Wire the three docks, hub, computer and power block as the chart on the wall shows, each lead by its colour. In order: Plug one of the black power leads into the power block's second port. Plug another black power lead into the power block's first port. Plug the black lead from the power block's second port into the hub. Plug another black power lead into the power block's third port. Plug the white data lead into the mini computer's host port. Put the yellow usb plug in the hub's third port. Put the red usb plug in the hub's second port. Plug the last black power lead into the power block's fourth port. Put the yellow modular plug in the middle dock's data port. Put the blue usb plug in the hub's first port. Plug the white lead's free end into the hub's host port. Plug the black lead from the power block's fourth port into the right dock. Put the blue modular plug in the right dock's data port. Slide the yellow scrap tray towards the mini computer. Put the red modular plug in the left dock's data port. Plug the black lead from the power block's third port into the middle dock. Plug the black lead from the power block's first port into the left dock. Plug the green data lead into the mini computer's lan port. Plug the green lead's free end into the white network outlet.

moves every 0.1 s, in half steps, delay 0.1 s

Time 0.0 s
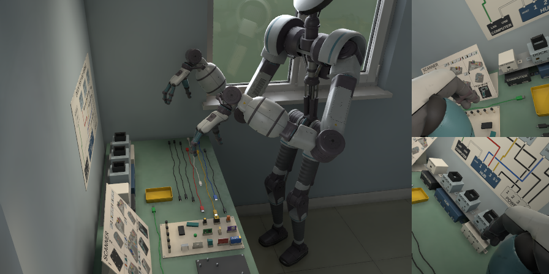C529 R463712752500600500418500443119t521486652i530630654m506630655e557740770 L503712618500600500582500557119t521513652i530370654m506370654e627696594

hold
L512500491
L530500481
L555500465
L580500450
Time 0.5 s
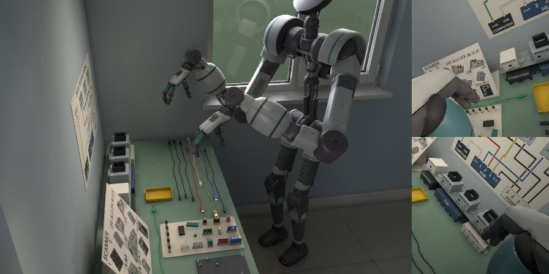C529 R462712752500600500418500443119t521486652i530630654m506630655e557740770 L507712616500600500582500557119t521513652i530370654m506370654e630696592

L597500439
L603500433e620476463
L605500434e624468464
L605500434e626462469
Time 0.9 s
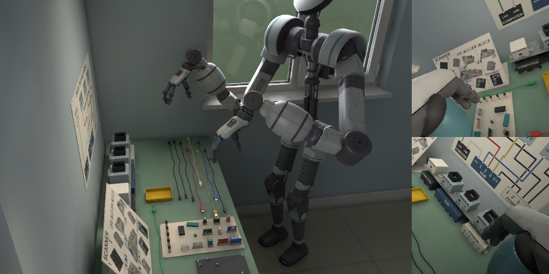C529 R463712752500600500418500443119t521486652i530630654m506630655e557740770 L526712603500600500582500557119t521513652i530370654m506370654e650694586

L597502439
L583498447
L564500459
L547502470
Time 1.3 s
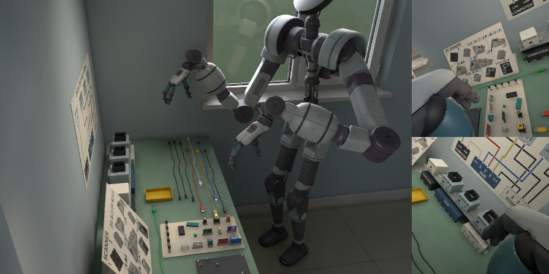C529 R463712752500600500418500443119t521486652i530630654m506630655e557740770 L545712592500600500582500557119t521514652i530370654m506370654e674686581

L528502482
hold
hold
L498500499
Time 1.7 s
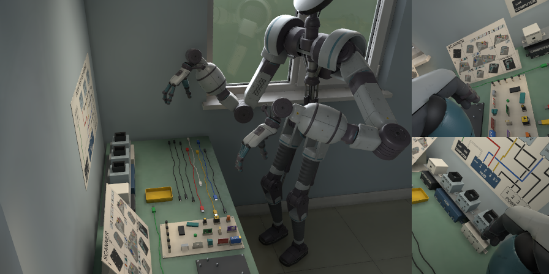C529 R463712752500600500418500443119t521486652i530630654m506630655e557740770 L550712588500600501582500557119t521514652i530370654m506370654e683683580

hold
hold
hold
B502502500
B504505499
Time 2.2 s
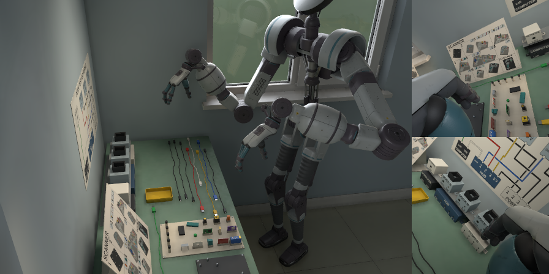C529 R463712752500600500418500443119t521486652i530630654m506630655e557740770 L550712588500600501582500557119t521514652i530370654m506370654e682683580

B508509498
B511513497
B514517497
B516520496
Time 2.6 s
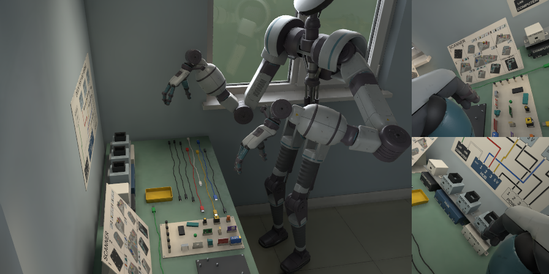C529 R462712748500600500417500444119t521486652i530630654m506630655e556740766 L549712584500600500583500556119t521514652i530370654m506370654e681683576

B519523496
B522526495
B524529494
B526531494
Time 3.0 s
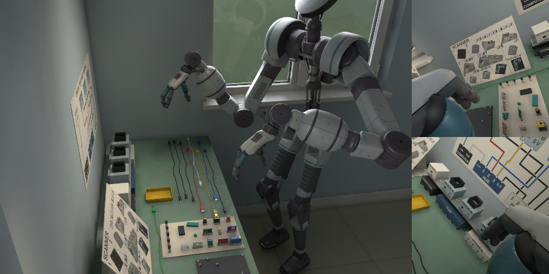C529 R462712738500600500417500445119t521486652i530630654m506630655e556740755 L546712572500600500583500555119t521514652i530370654m506370654e678683563

B528534493
B530536493
B532538492
B533539493
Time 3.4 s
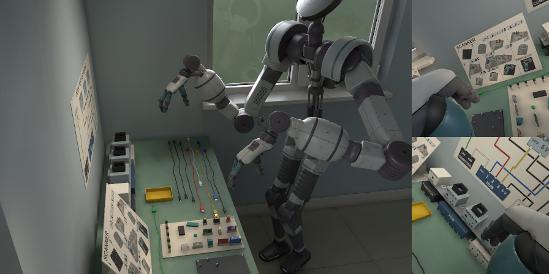C529 R460712723500600500416500446119t521486652i530630654m506630655e555740739 L541712556500600500584500554119t521514652i530370654m506370654e674683545

B534540492
B534541492
B535541492
B535541492
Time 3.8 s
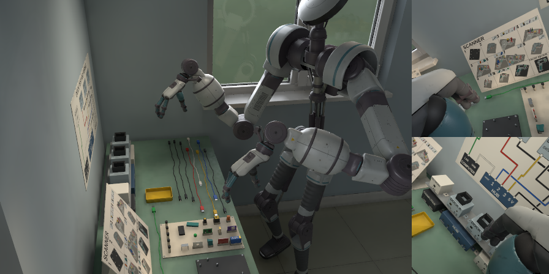C529 R458712705500600500414500448119t521486652i530630654m506630655e553740720 L535712536500600500586500552119t521513652i530370654m506370654e667683523

B535541492
B534541492
B533540492
B532539493
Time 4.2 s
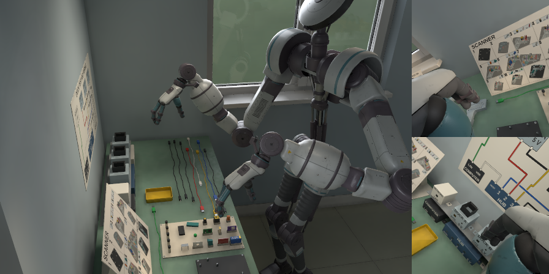C529 R455712687500600500413500450119t521486652i530630654m506630655e551740700 L528712517500600500587500550119t521514652i530370654m506370654e661683500

B531537493
B530535493
B528533493
B526530494
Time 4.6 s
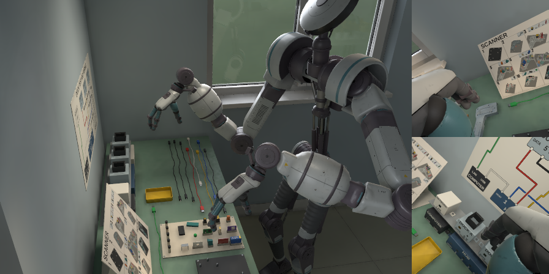C529 R452712671500600500412500452119t521486652i530630654m506630655e548740682 L522712500500600501588500548119t521514652i530370654m506370654e654683480

B523528495
B521525495
B518522496
B515518496
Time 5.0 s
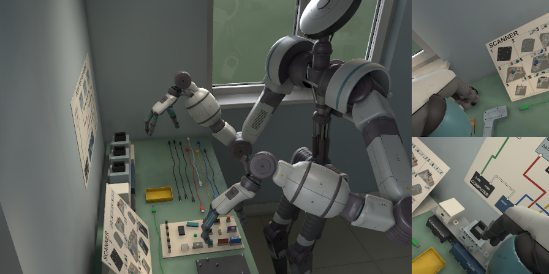C529 R450712660500600500412500453119t521486652i530630654m506630655e546740668 L517712487500600501588500547119t521513652i530370654m506370654e649683465

B512515497
B510512498
B507508499
B503504499
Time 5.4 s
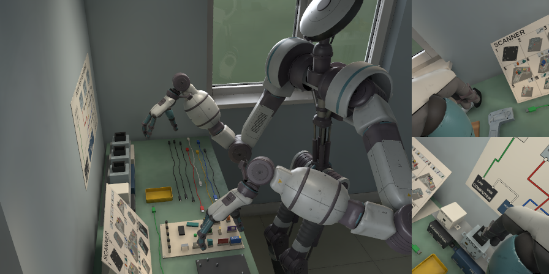C529 R449712654500600500411500454119t521486652i530630654m506630655e545740660 L515712480500600501589500546119t521514652i530370654m506370654e645683456

hold
hold
hold
hold
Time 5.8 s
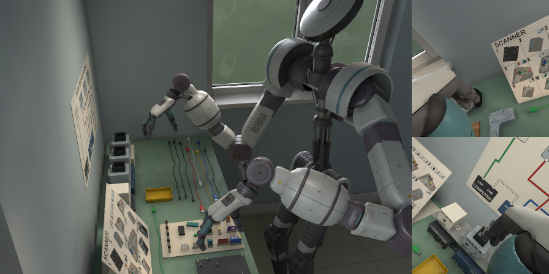C529 R449712654500600500411500454119t521486652i530630654m506630655e544740659 L515712480500600500589500546119t521514652i530370654m506370654e645683455

hold
E497499
E479490
E451477
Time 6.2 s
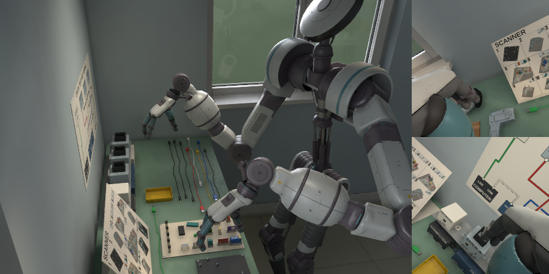C529 R449712653500600500411500454119t521486652i530630654m506630655e545740659 L515712480500600501589500546119t521513652i530370654m506370654e645683455

E423464
E413459
E427465
hold
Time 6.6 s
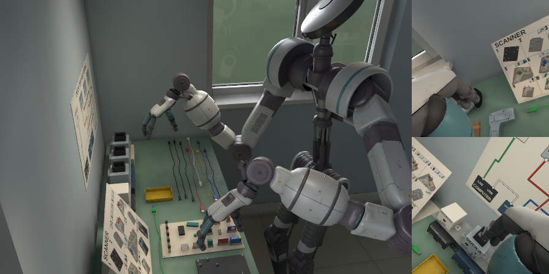C529 R449712653500600500411500454119t521486652i530630654m506630655e544740659 L515712480500600500589500546119t521514652i530370654m506370654e645683455

hold
hold
hold
hold
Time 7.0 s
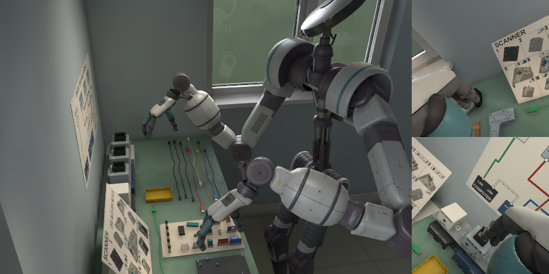C529 R449712653500600500411500454119t521486652i530630654m506630655e544740659 L515712480500600500589500546119t521514652i530370654m506370654e645683455

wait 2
Rm500499500
Ri498500500m500485501
Ri495500500m500447484
Ri493500499m502430455
Ri494500499m503447446
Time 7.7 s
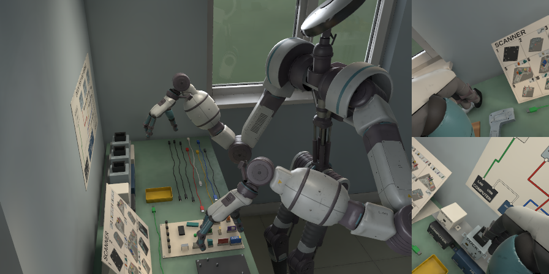C529 R449712653500600500411500454103t521486652i526629653m505591647e544740659 L515712480500600500589500546119t521514652i530370654m506370654e645683455

Rm502478461
hold
Rm500498492
Rm500500494
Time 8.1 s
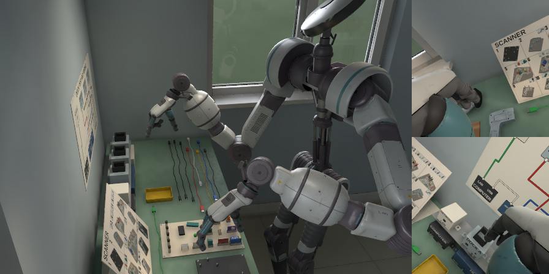C529 R449712653500600500411500454085t521486652i522629653m508554598e544740659 L515712480500600500589500546119t521514652i530370654m506370654e645683455

hold
hold
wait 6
R501508516498508500500t500503501i500490502e513504524
R502520534498516498500t500507501i500486502e528508552
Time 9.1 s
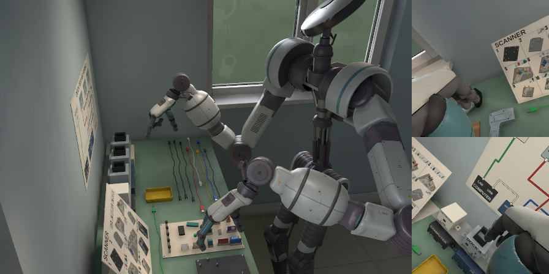C529 R449712653500600500411500454085t521486652i522629653m508554593e544740659 L515712480500600500589500546119t521513652i530370654m506370654e645683455

R505536558495528497500t500509501i500485501e544512575
R505546572491536498500t500510500i500488500e555514567
R507554582491540498500t500510500i500489500e565514567
R507552584489542498500t500511500i500490495e563512541
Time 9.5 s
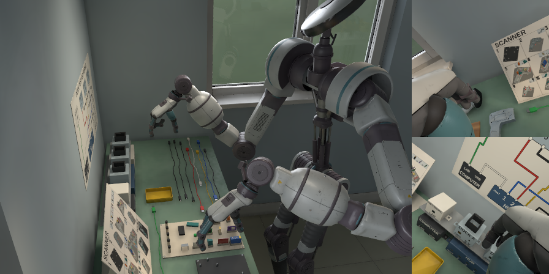C529 R450718663501600497405500470067t522496653i522612654m508554593e552742671 L515712480500600501589500546119t521514652i530370654m506370654e645683455

R507552584491544498500t500511500i501490490e559512520
R507556584492544499500t500510499i502490485e562510527
R507558584492544499500t500510494i502491486e563510533
R508558588492544501500t502511486i502491491e563504543
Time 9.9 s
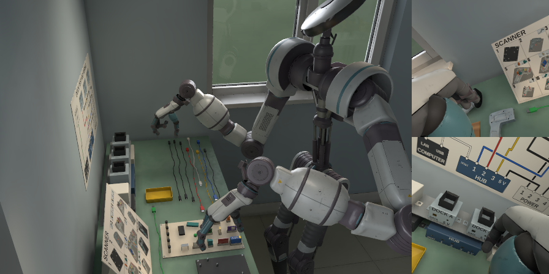C529 R451729680501599489400501500046t522510653i523597644m508554593e564744678 L515712480500600501589500546119t521514652i530370654m506370654e645683455

R508556586492544501500t502511482i501491497e555506522
R508556586492544501500t501509486i501490499e555502522
R507556584491544504500t501508493i501495500e550502517
R507556584492544503500t500509498i501495500e552500527
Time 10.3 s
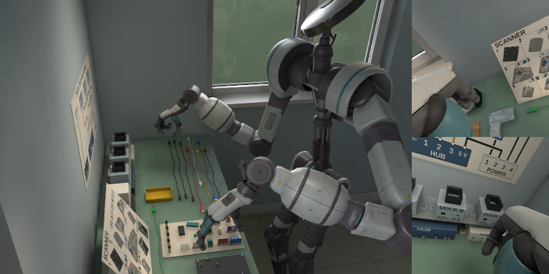C529 R452740697497598483405502530025t524524635i525585636m508554593e575745685 L515712480500600501589500546119t521514652i530370654m506370654e645683455

R509560584492544503500t500508500e548500520
R507556584493544505500t500503500e545496522
R507556584493544507500t500502500e537498515
R510560586495544505500t500502500e536498520
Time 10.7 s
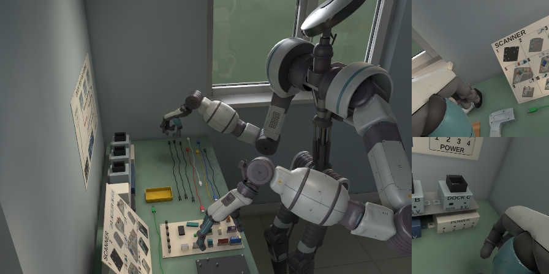C529 R453751714488597478418503558014t524533634i526580636m508554593e584745690 L515712480500600500589500546119t521514652i530370654m506370654e645682455

R509558584495544507500t500504500e529498513
R507554582496544509500t500502499i500497499e518500497
R509560580495544507500i499500500e516500499
R508568576495544507500t500501500e512500498
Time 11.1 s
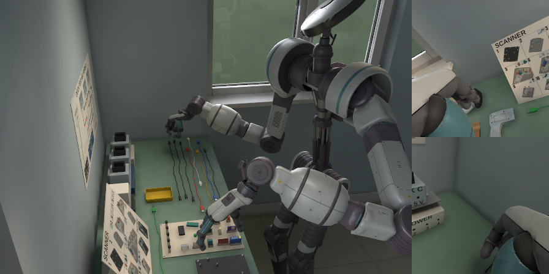C529 R454762732477595479439503579011t524536633i526579635m508554593e590744692 L515712480500600500589500546119t521513652i530370654m506370654e645683455

R507574570498544509500i500501500e513498504
R507580558498542509500e504504489
R506582544499536506500e505502495
R503574528499530506500e501502496
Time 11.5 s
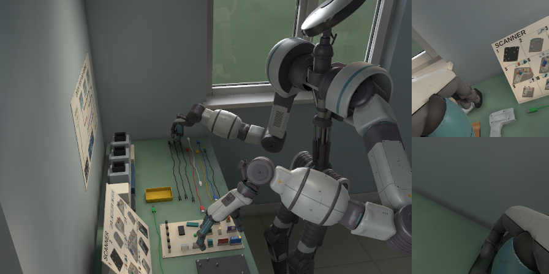C529 R455777746466593484465504594010t524537633i526579635m508554593e592744693 L515712480500600500589500546119t521513652i530370654m506370654e645683455

R501556516501522506500e503498506
R504544509500516502500e506496513
R501524508e504496513
Re501498506
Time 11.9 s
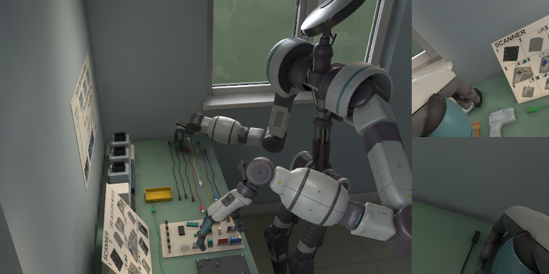C529 R456789751461591489481504598010t524537633i526579635m508554593e593744694 L515712480500600501589500546119t521514652i530370654m506370654e645683455

hold
hold
R498502500
R494504501
R490506502502500502500
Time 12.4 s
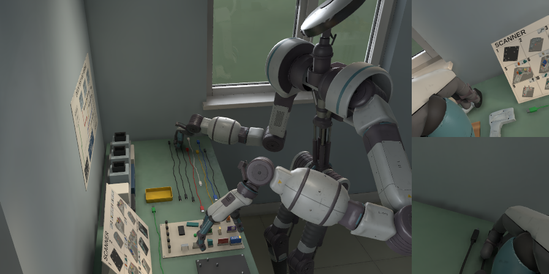C529 R456790752461591489482504598010t524537633i526579635m508554593e592743695 L515712480500600501589500546119t521514652i530370654m506370654e645683455

R490506500
R492508499
R492508499
R492510501
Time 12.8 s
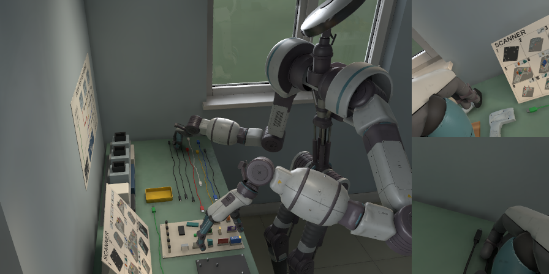C529 R454791752460591490482503598010t524537633i526579635m508554593e591744695 L515712480500600500589500546119t521514652i530370654m506370654e645683455

R492508499
R490508500
R492508499
R496512501
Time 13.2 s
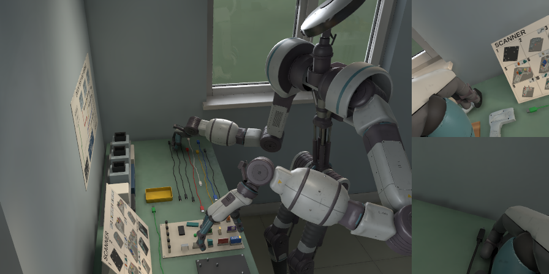C529 R452793752460591490482503598010t524537633i526579635m508554593e589744694 L515712480500600500589500546119t521514652i530370654m506370654e645683455

R500514500
R500512500
R502500500
hold
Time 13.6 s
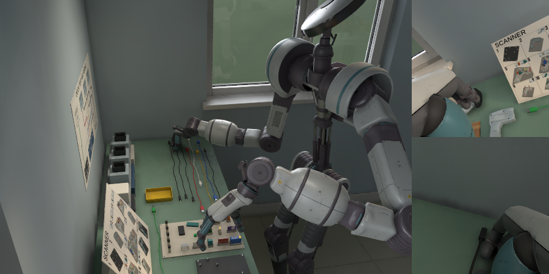C529 R451794752460591491482502598009t524537633i526579635m508554593e588744694 L515712480500600501589500546119t521514652i530370654m506370654e645683455

hold
hold
hold
hold
R487500498
